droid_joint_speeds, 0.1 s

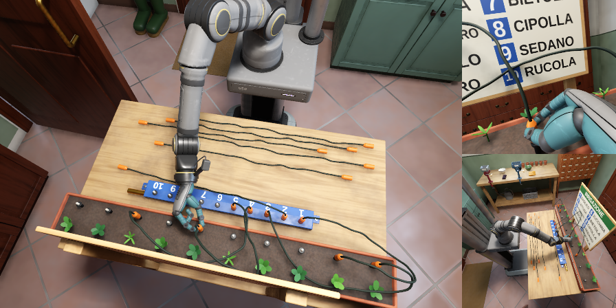R joints 31 50 16 93 -51 -33 86, 662 -69 127, 53 67 -51, 82 -57 10, 0, tips 16 31 103, 14 51 105, 5 37 53. Torso joints 578. Base. Camera 780 77 892, -40 -12 -91, -20 98 -4

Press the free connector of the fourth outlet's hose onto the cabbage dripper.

[0.04, -0.01, 0.05, -0.03, -0.15, 0.08, 0.20, 1.00, 0.000, 0.000, 0.000, -0.004, 0.003, 0.011, 0.000, 0.000, 0.000, -0.001, 0.000, 0.000, 0.00]
